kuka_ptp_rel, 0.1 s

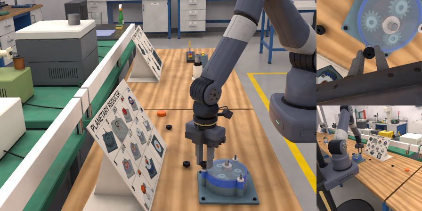R joints -35 53 89 0 39 164, 435 266 90, 0 0 -100, -77 63 0, 25. Torso joints 595. Base. Camera 526 1256 655, 4 -93 -36, -100 -3 -3

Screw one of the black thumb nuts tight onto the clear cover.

PTP_REL {A1 -0.05, A2 0.02, A3 -0.05, A4 -0.09, A5 0.06, A6 -11.70}
GRIP(39.7)
